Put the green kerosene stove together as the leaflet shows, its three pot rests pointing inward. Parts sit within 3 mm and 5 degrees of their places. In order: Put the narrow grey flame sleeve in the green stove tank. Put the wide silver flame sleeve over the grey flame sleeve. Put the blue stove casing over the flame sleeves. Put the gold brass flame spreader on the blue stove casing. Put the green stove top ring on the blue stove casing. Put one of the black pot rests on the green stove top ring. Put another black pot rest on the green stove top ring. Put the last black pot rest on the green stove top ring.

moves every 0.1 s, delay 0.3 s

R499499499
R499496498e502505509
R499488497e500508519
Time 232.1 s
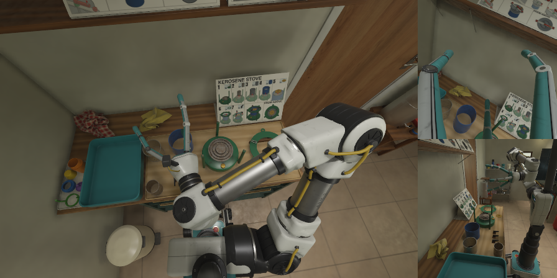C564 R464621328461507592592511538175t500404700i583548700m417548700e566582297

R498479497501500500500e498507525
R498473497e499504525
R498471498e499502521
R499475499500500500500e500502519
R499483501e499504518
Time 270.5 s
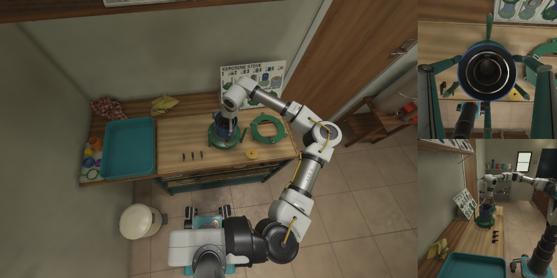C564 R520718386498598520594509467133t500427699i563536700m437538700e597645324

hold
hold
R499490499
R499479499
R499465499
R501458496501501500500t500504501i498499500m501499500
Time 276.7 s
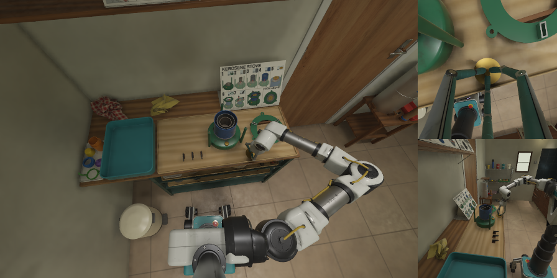C564 R562755355503598521578510439009t500490699i510506699m490506699e629658291

R498458499500498500500
R497446499499496500500
R495437502499494500500t500509497i489494496m511492495
R494433503499493500500t500510497i488493496m513492495e500479498
R491432506499493499500t500511496i487492495m514491494
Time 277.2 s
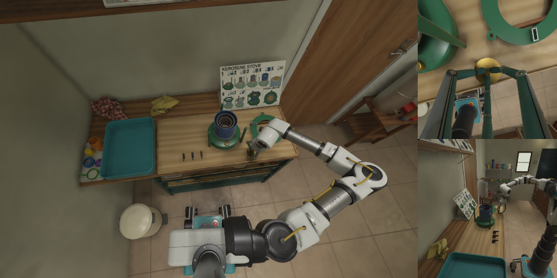C564 R562743355503598521580510440009t500490699i510506699m490507699e630655289

R486433509498493499500
R479437514498492499500
R471442520498492500500
R463452527499492500500
R455464532499492500500
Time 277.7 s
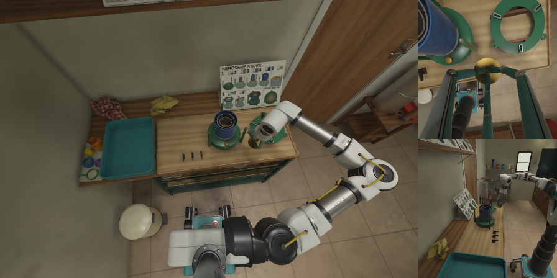C564 R557714359501598519586509449009t500491699i509506699m489506699e627645292

R449478537499492500500
R446489539499493500500e457489544
R446496539500493500500e455491541
R448499538501494500500
R455500532501495500500
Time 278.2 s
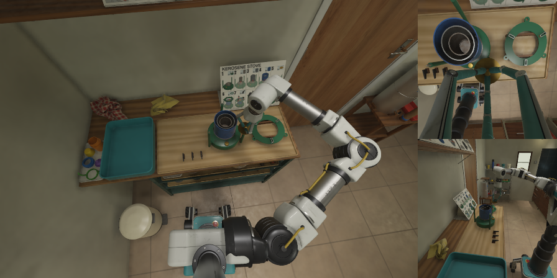C564 R541700371499599517591508459009t500490699i509506699m489506699e616639306

R464500525501496500500
R478500515
hold
hold
hold
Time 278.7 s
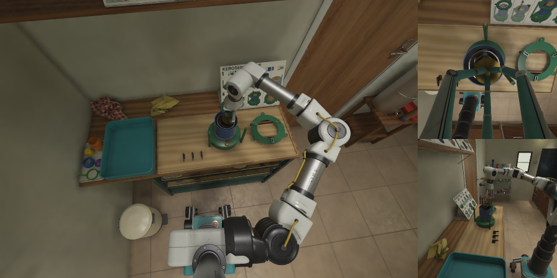C564 R522701385498599516594507466009t500490699i509506699m489506699e597636322

hold
hold
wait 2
R497507498
R496516498499500500500
R496524498
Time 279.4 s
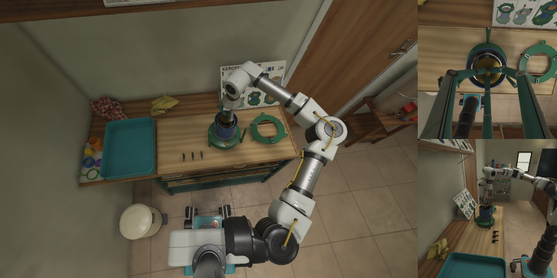C564 R521701387498599517594508467009t500490699i509506699m489506699e595636324

R498525499
R499522498t500510497i487492494m515491494
R499517498
R499510498
R499504499
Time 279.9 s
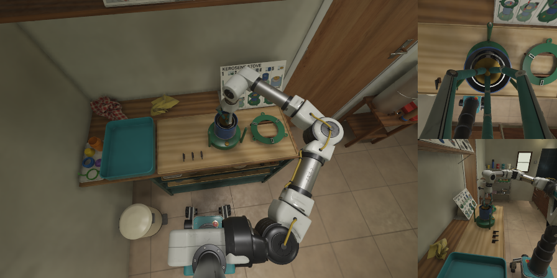C564 R520710386498599515594507467009t500490699i509506699m490506699e595640325

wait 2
R499499499t500505498i493496497m508496497
Rt500501500i500500501m501500500
Rt500499500i501500500m499500500
Rt500498500i501501500m499501500
Rt500498499i501501499m498501499
Rt500497500i502501500m498501500
Rt500491500i507504500m493504500
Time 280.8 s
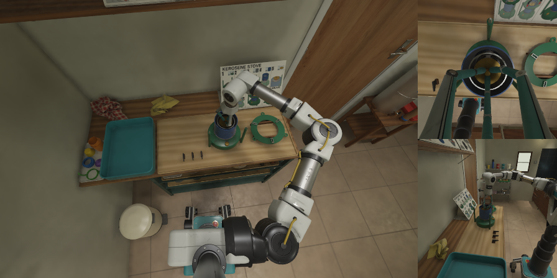C564 R520713386498599516594508467013t500488700i511506699m488507700e595642325

Ri507504500m495503500
Ri505503500m496502500
hold
hold
hold
R499489499
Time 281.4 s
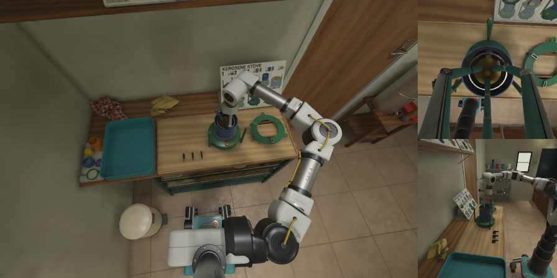C564 R520713386498599516594508467030t500479699i518511699m481511699e595642325

R501479498501501501500t500497500i503502500m497501500
R510469495503505502500
R523468491506509503500m498501500
R539474486508514504500t500496500i503502500m497502500e542492467
R551483483510517505500t500497500
R556494481511519506500t500495500i505502500m496503500
R556502480511519507500t500498500i503501500m498502500
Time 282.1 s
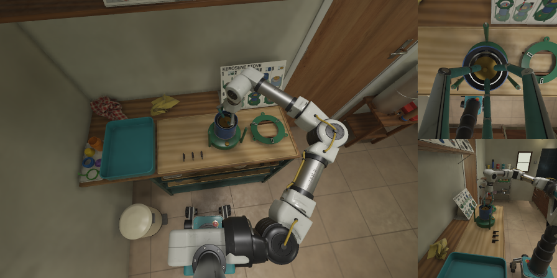C564 R525704385496598520591512461036t500476699i521513699m479512699e603638319

R553507481511518508500t500495500i504502500m496503500
R551510482510518509500t500497500m497501500
R549513482510518509500t500495500i504503500m495502500
R548516483510518510500t500498500i502501500m498501500
R547518483510517510500t500496500i504502500m496503500
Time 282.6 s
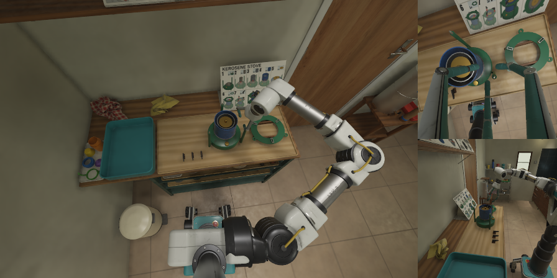C564 R549702379494592538575529441049t500469699i527515699m473516700e625643296

R546520483510517511500t500497500m497502500
R546522484511516512500
R545526484511516513500i501501500
R545530484511516513500
R544534484510515513500
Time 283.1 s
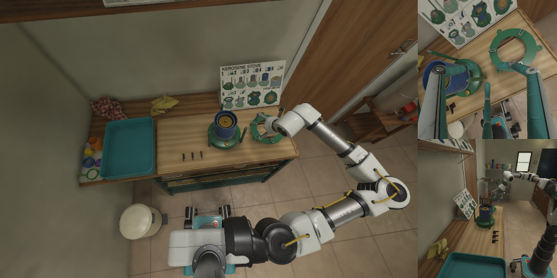C564 R569710373492584553551549430060t500463699i532518699m468518700e638653268

R541540485510514513500
R538543487509513513500
R529542489508511512500
R520535492506508509500
R509522495
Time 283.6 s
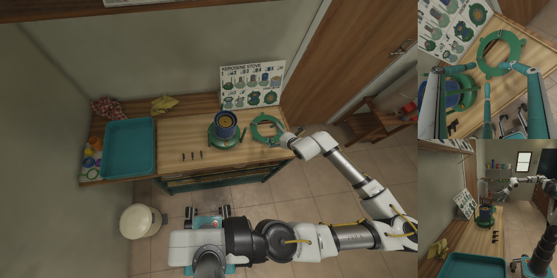C564 R589724369490573568523568430061t500463699i532519699m468519700e641658242

R503510497502502502500
R499502499
hold
hold
hold
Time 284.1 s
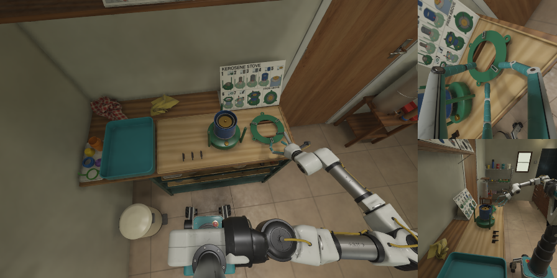C564 R596736367489567574509574434061t500463699i532519699m468519700e641658237

hold
hold
R498498499
hold
hold
R498499499
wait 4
R498501503495500499500
R497503508491500499500
R496506511486500498500
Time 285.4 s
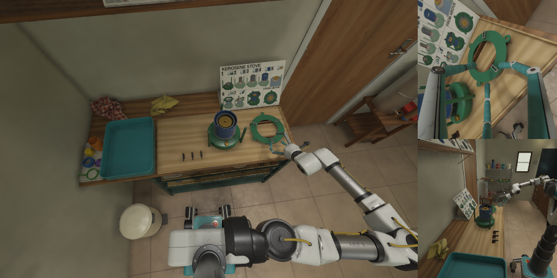C564 R596736367489567574509574434061t500463699i532519699m468519700e641658238

R496509512482500497500
R497510510480500497500
R497510510480500497500
R497510509480500497500e495498547
R497511509480500497500e491495550
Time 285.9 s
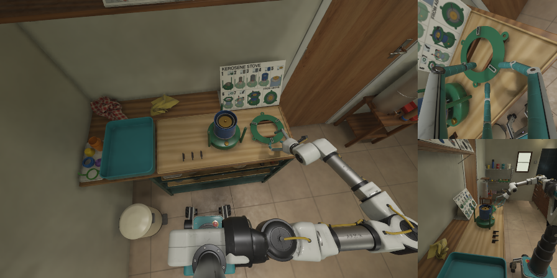C564 R595740370492581558511559420061t500463699i532519699m468519700e641658252

R497511508480500497500
R497513507482500497500
R498514504487500497500
R498516501492500498500
R499515499
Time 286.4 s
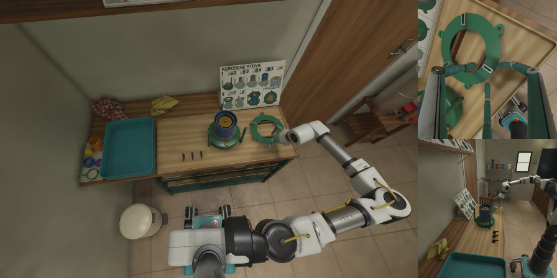C564 R594747372495595532513532406061t500463699i532519699m468519700e637657272

R499513499
hold
R499503499
R499499499500500500500
hold
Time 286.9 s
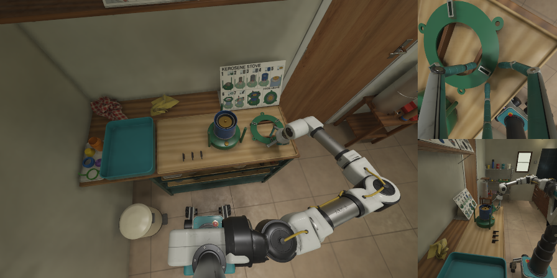C564 R595753372496597525514525404061t500463699i532519699m468519700e635657278

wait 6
Rt500505500i496498500m504497500
hold
Rt500505500i496497500m504498500
Rt500505500i496497500m505498500
Rt500505500i496497500m505498500
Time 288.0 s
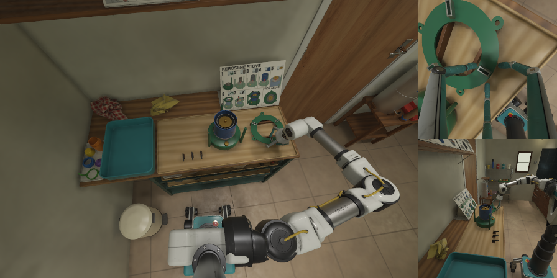C564 R595754372496597524514525404054t500467699i529517699m470517700e635658278

Rt500505500i496498500m505497500
Rt500499500i500501500m504497500
Rt500507498i492495498m507495498
Rt500519494i479486492m521487492
Rt500530490i466480487m533480486
Rt500533488i471479487m529478486
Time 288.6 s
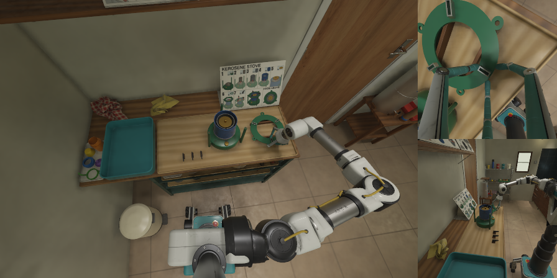C564 R595754372496597524514525404045t500470700i525515699m476514700e635658278

Rt500535487i484479491m516478491
Rt500531490i493476494m509476493
Ri494475494m508474493
Rt500531489i494475494m507474493
Rt500532489i496475494m505474493
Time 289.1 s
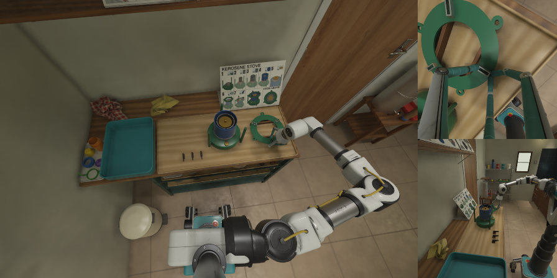C564 R595754372496597524514524404026t500472699i506514695m494514695e635658278

R499492499i497475494m504474493
R499482499i498476495m503474494
R499468499t500535488i499476495m502474494
R497454499i500476495m500475495
R495443498i501476496m499475495
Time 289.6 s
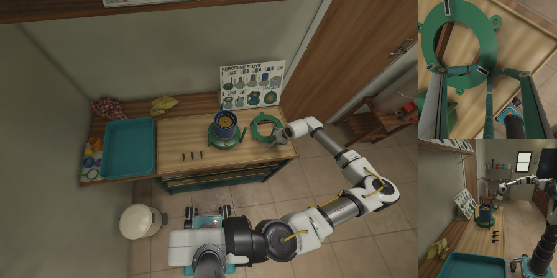C564 R595752372496597524514524404025t500469699i507510695m493510695e635657277

R492437498i502476496
R487435497
R483436496
R476438496
R469442495e494484510
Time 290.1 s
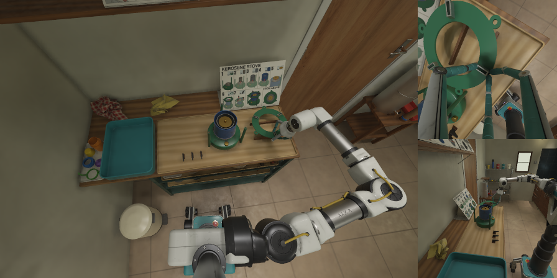C564 R592730372496597524514524404025t500467699i508509695m492509695e635654275

R460448493e492481515
R452456492
R445467490500500500500t500538487i502477496m499476496
R440478490
R437488489
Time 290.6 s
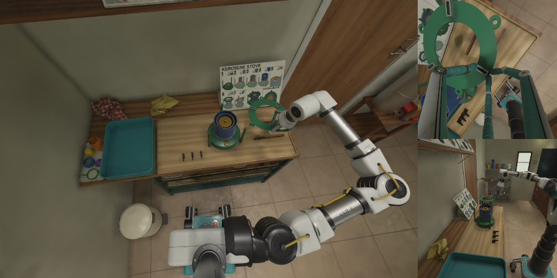C564 R579706370496597524514524404025t500467699i508509695m492508695e633646281

R436496488
R436501488e479490531
R436505489e477490532
R437508489e474491533
R438509489e471494534
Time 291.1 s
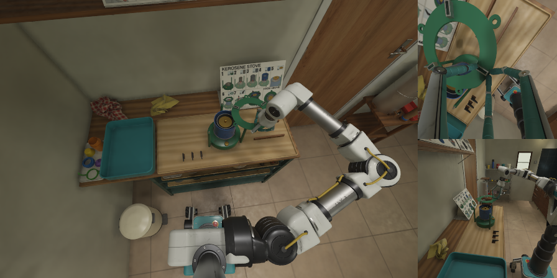C564 R552701365497597523514523404025t500467699i508509695m492509695e624640295

R444508489e472494530
R453504491
R467501493
R482499495
hold
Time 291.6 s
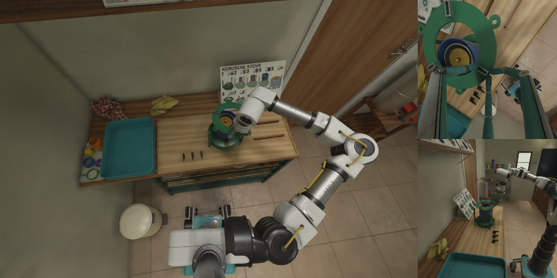C564 R528706361497597523514523404025t500467699i508509695m492509695e611636311

hold
hold
R499498499t500539486m498477496
hold
R499498499502500500500
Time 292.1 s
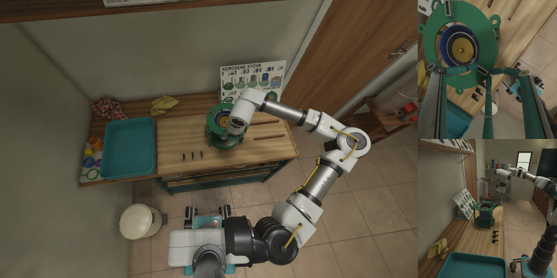C564 R524706360496597523514523404025t500467699i508509695m492509695e609636313

hold
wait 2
R499501499503501500500
R498505499505501501500
R498509498505501501500
R499512498504501501500
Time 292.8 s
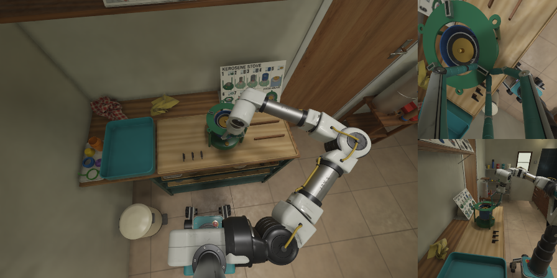C564 R524706361497597524514524404025t500467699i508509695m492509695e609636313

R499512498503501500500
R499512499
R499510499
R499510499
hold
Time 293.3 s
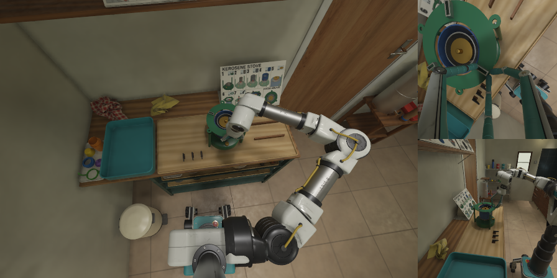C564 R523710361496596528512528405025t500467699i508509695m492509695e610638313

R499502499
hold
hold
hold
R499499499500500500500t500530491i498488498m502488498
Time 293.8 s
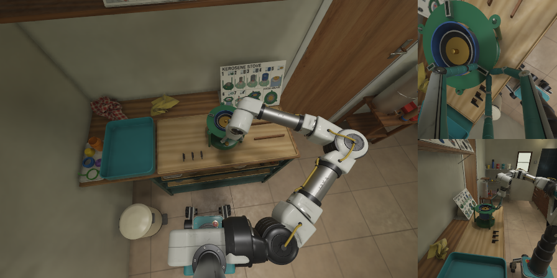C564 R523715361496596528512529405025t500467699i508509695m492509695e610639313

Rt500510498i500494500m500494500
Rt500499500i501500500m499500500
Rt500498500
Rt500498500i503500500m497500500
Rt500498500i503500500m497500500
Rt500496500i504501500m496501500
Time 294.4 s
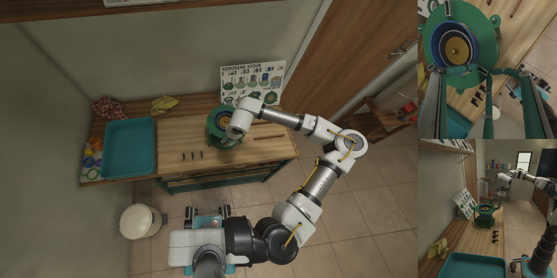C564 R523715361496596528511528405028t500466699i508510695m492510695e610640314

Ri504500500m496500500
Rt500495500
Rt500495500i501500500m499500500
Rt500494500i499500500m501500500
hold
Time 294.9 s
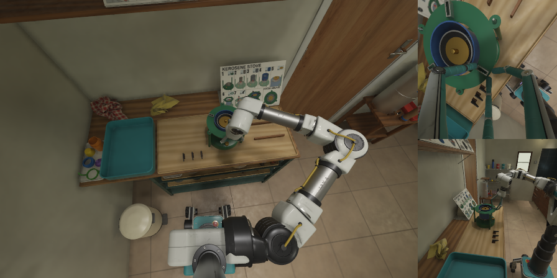C564 R523715361496596528511529405034t500465699i514511695m487511695e610640313

Rt500494501
hold
Rt500494501
hold
R498498500t500494501
R498491500
R497483500500499499500t500493501m499500500
R492479497502494498500
R486481494504489497500t500495500i505502501m495502501
R479487491507484496500t500503500i512505503m488505503e491489504
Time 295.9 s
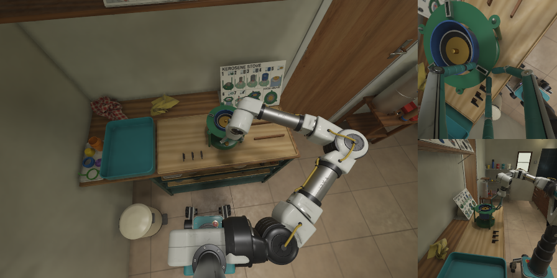C564 R523713361496596529511529405035t500461699i513511695m488511695e610639313

R475493489508482494500t500506500i514505503m487505503
R473498489508481493500t500507500m490503502
R473502489508480493500t500502500i506502502m493502502
R474504490508480493500i503501501m497501501
R476506490508481493500t500502500i503501501m497501501
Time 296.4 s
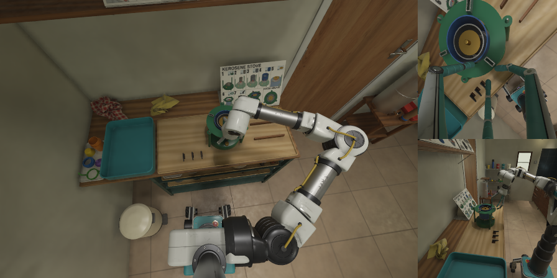C564 R517707359496594534528534410051t500460700i523515698m477515698e606635315

R477507490509481492500t500503500
R478508490509481492500t500502500
R479509490509481491500e481494510
R479510491508482491500
R479511492509482490500i501500500
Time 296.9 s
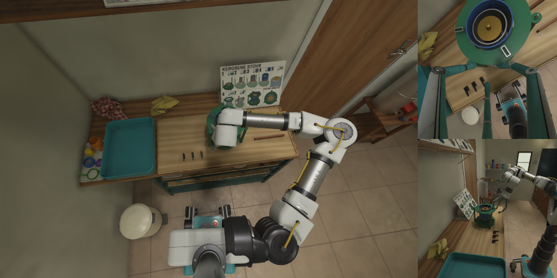C564 R506710356494589545559540430057t500464700i530518700m470517700e596632322

R480513492509482490500
R482514492509482489500
R483514492509483489500
R483516492509483489500
R483517492509483489500
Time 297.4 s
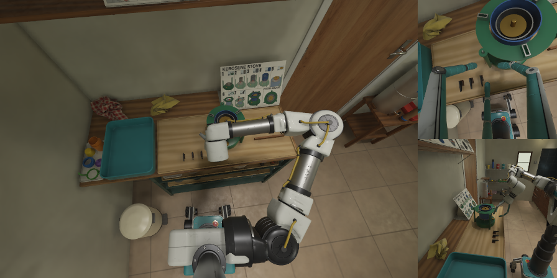C564 R498714353493584554579538452058t500465700i531518700m470517700e588630327

R484519492509483488500e469501511
R485519493509484487500e467500511
R486521494509484487500e466502510
R487523494509485487500e465505510
R489526494509485487500e463508509
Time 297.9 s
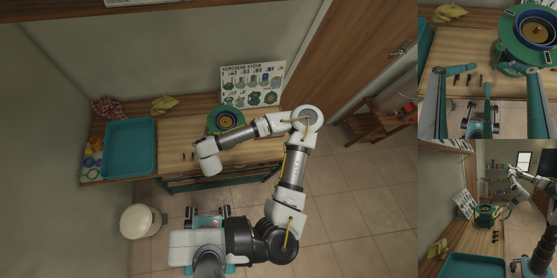C564 R491722351491577564595526482058t500465700i531518700m470518700e571630333

R491527495509486487500
R493525496508488489500
R495520497506491491500
R497512497
R498505498502497497500
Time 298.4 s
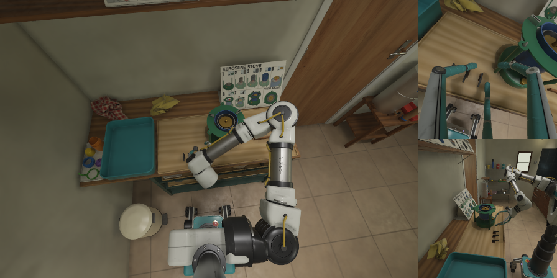C564 R486732349490569571600507507058t500465700i531518700m470517700e555634337

R499500499501499499500
hold
R499499499
hold
hold
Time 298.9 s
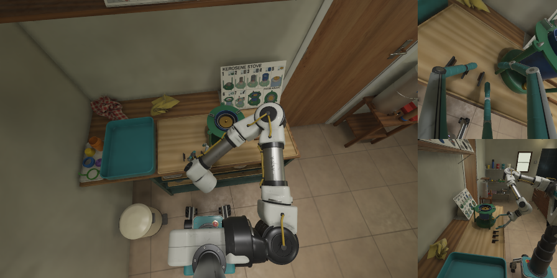C564 R485737349490567574599500513058t500465700i531518700m470517700e551635338

R499500499
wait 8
R500504503496500499500t500505500i495498500m504498500
R500510508491500499500t500507499i491495498m509495498
R501516511486500498500t500502500i498499500m502499500
R501519511483500498500t500504500i497498500m504498500
R501520510482500497500t500504501i497498501m503498501
R500521508483500498500t500505500
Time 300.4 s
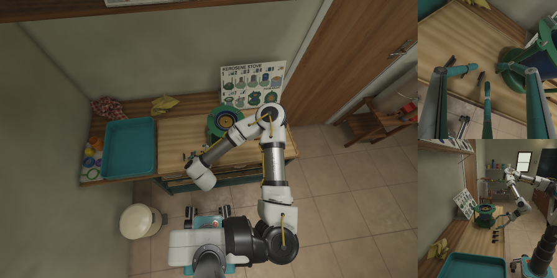C564 R486739351491571570599500513045t500470699i525514699m476514699e555636338

R499520506487500499500t500505500i496498500m504498500e512507500
R499520502492500500500t500508498i491495497m509495497
R499517500t500517495i480488493m520488493
R499513499t500503501i498499501m502498501
R499507500t500503500i497498500m503498500
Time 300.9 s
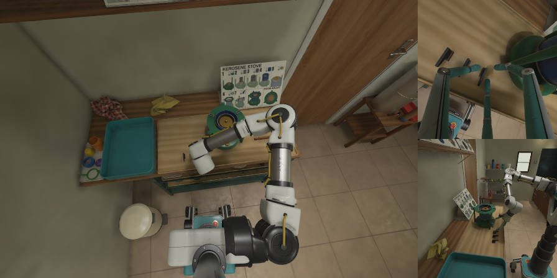C564 R486750353493586551599500513034t500476699i521512699m480512700e562638337

R499503499t500495503i508505504m491505504
Rm496503502
Rt500497501
Rm499501500
Rt500504500i498498500m503498500
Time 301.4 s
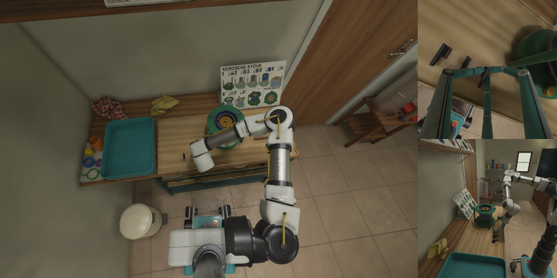C564 R486754353493587550599500513019t500483699i514508699m486508699e561641338

Rt500505500i496497500m505497500
Rt500505500i495497500
Rt500505500i495498500m505497500
Rt500505500i495498500m505496500
Rt500505500i495497500m505497500
Rt500500499i495497500m501499500
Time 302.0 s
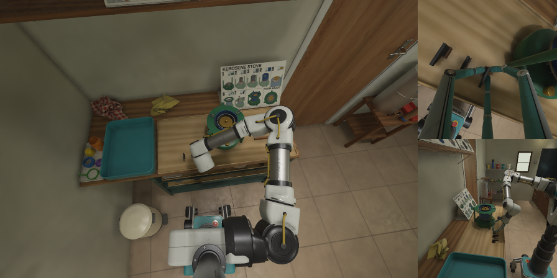C564 R486755353493587550599500513013t500487700i512507700m489507700e561641338

Rt500500499i495496499m500499499
Ri495496499
Rt500509498i494495497m510494496
Rt500515495i488492494m517490493
Rt500520493i482488490m521487490
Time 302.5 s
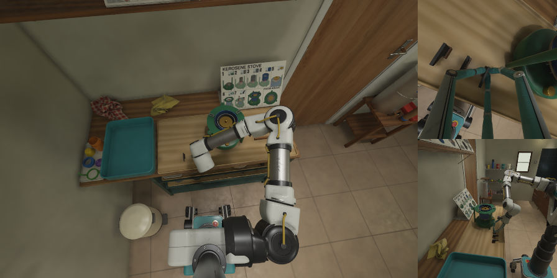C564 R486754353493587550599500513007t500488700i506505700m492505700e561641338

Ri481487490m518487491
Rt500518493i482487490
Rt500517493m517486491
hold
hold
